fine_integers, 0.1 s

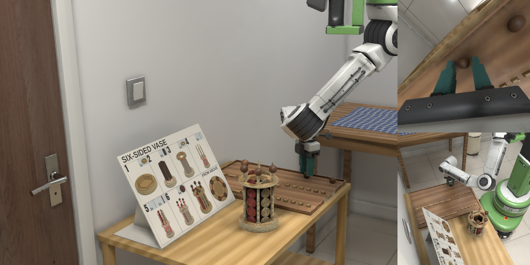R 616 -119 35, 0 0 -100, -81 59 0, 32. Base. Camera 29 1780 774, 47 -84 -28, -88 -48 -3
61606,-11909,3533,-14220,27978,30,3237,0,0,0

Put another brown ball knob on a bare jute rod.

61608,-11918,2461,-14221,27976,15,3236,1,22,0
